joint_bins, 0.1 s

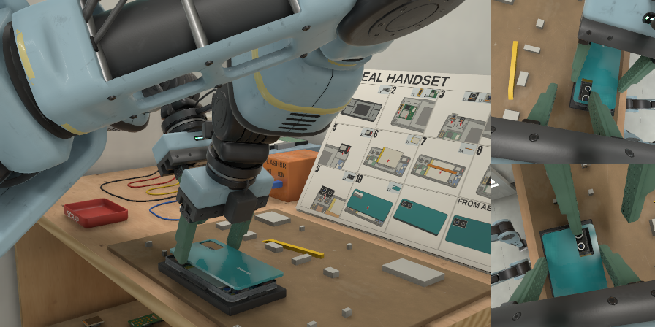R joints -24 132 44 125 107 -38 -17, 443 -161 850, 9 41 -91, 98 -22 -1, 73. L joints 112 9 -78 84 -84 68 -30, 494 -127 881, -13 -57 -81, -98 21 1, 45. Torso joints 330. Base. Camera -87 -682 1122, 74 64 -21, 65 -76 0

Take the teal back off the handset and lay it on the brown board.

128 119 128 121 135 120 112 147 128 128 128 128 128 128 128 104 128 128 128 128
